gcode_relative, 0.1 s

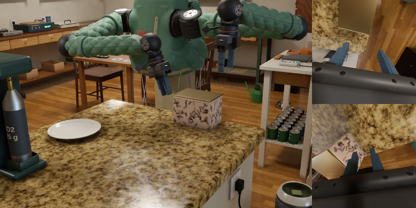R 626 424 105, -1 34 -94, -34 -89 -32, 29. L 588 667 231, 0 -4 -100, -100 2 0, 70. Camera 1833 1196 533, -78 -54 -32, -56 83 -3

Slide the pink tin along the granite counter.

T1 G91 G1 X-0.2 Y1.2 Z-4.4 A1.7 B2.7 C-5.4 S37.0
